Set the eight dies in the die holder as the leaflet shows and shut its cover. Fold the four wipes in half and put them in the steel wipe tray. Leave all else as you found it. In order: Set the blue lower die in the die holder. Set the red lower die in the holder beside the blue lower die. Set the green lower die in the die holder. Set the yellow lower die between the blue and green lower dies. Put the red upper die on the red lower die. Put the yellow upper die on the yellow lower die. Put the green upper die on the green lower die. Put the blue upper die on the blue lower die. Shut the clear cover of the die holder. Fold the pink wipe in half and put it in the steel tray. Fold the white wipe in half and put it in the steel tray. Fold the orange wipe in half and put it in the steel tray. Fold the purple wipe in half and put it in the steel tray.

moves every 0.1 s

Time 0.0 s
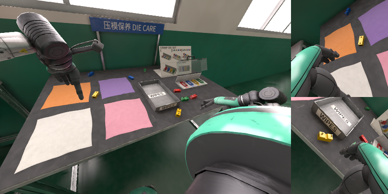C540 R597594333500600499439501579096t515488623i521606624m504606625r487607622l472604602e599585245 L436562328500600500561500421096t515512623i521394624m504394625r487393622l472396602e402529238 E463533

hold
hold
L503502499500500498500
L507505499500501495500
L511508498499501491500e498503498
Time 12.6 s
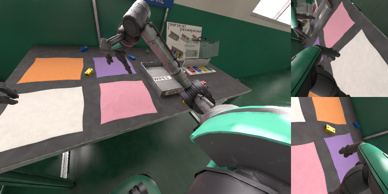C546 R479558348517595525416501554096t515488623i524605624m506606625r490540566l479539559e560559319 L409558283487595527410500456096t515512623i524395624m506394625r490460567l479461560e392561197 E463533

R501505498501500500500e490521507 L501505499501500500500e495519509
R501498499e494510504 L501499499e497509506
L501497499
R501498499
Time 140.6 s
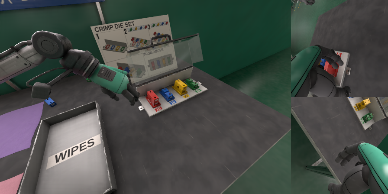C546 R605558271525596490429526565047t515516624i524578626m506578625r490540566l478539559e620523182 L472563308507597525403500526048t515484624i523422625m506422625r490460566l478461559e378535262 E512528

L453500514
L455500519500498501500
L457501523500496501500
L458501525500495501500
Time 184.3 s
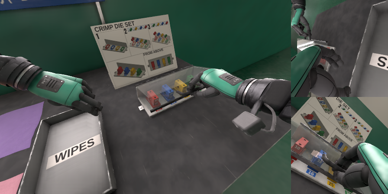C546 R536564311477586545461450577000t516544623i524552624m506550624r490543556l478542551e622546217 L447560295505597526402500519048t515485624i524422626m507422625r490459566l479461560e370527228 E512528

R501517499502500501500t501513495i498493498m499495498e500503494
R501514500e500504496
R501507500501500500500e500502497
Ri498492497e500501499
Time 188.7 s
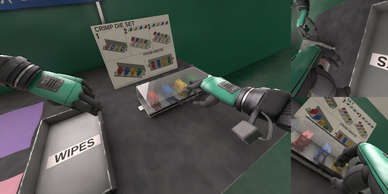C546 R538568309479589540458455579027t515528624i523566625m507575628r490540566l478539560e623545215 L447560295505596526402500519048t515485624i524422626m507422625r490459566l479461560e370527228 E512528

R505481494491494495500m499494498
R505482494491494495500m499491498
R505483495491494495500
R505484495492493495500
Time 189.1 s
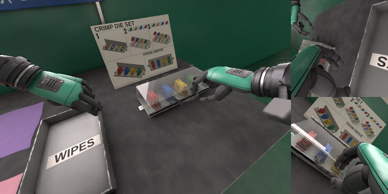C546 R540561306483595527448468579023t515528624i523566625m506567626r490540566l478539560e623541218 L447560295505596526402500519048t515485624i524422626m507422625r490459566l479461560e370527228 E512528

R506486495493492495500
R507487494494491495500
R508489494495491495500e500493504
R508491494495490496500
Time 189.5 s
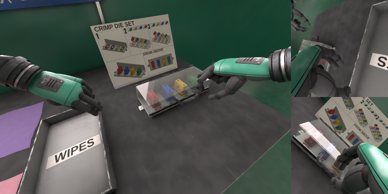C546 R543556303487598517436479574023t515528624i523566625m506566626r490540566l478539560e623539221 L447560295505596526402500519048t515485624i524422626m507422625r490459566l479461560e370527228 E512528

R508491495495490496500
R508491495495490496500
R508491495495490495500
R507492495496491496500
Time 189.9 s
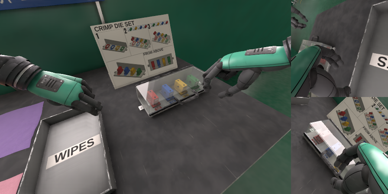C546 R547552301491599508425488565023t515528624i523566625m506566626r490540566l478539560e622538223 L447560295505596526402500519048t515485624i524422626m507422625r490459566l479461560e370527228 E512528

R506493496497494497500
R504495497498496498500
hold
hold
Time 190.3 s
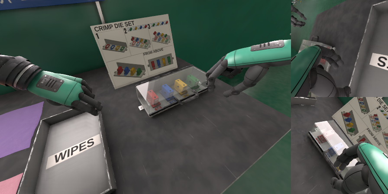C546 R548551300493600506421491561023t515528624i523566625m506566626r490540566l478539560e622537225 L447560295505596526402500519048t515485624i524422626m507422625r490459566l479461560e370527228 E512528

hold
B498502502
B492505509
B484511519
L497499498500500500500 B475517529
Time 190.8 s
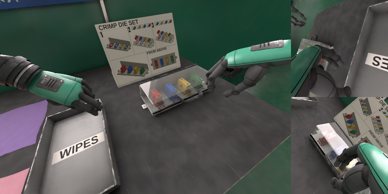C547 R548551300493600505422491561023t515528624i523566625m506566626r490540566l478539560e621537224 L447560295504597525402499519048t515485624i524422626m507422625r490459566l479461560e369526227 E512528

B467522537
B460525545
B455528552
L500499498 B451530556
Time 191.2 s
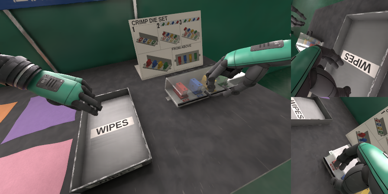C546 R548551300493600506422491561023t515528624i523566625m506566626r490540566l478539560e621537225 L447560295504597525402499519048t515485624i524422626m507422625r490459566l479461560e369527228 E512528

B449531557
B449531557
B451530556
B455527552
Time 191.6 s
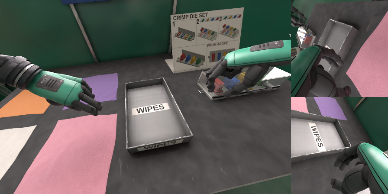C546 R548551300493600506421491561023t515528624i523566625m506566626r490540566l478539560e622538225 L447560295505597526402500519048t515485624i524422626m507422625r490459566l479461560e370527228 E512528

B460524545
B467521538
B475517529
B484511519
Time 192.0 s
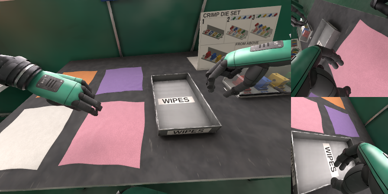C546 R548551300493600506421491561023t515528624i523566625m506566626r490540566l478539560e622538226 L447560295505597526402500519048t515485624i524422626m507422625r490459566l479461560e370527228 E512528

B493505509
hold
hold
hold
